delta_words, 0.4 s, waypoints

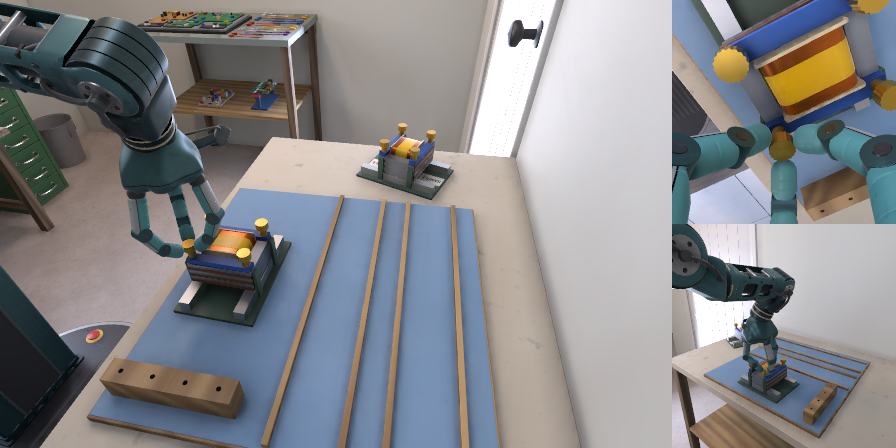R -210 351 390, 5 99 -14, 37 -15 -92, 19, tips 0 -19 151, 14 8 150, -15 9 150. Base. Camera 455, -2 64 77, 100 3 0

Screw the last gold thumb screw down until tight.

R right 1 up 1 ccw 57 open 8t500496501i504503502m496503502 B500500500
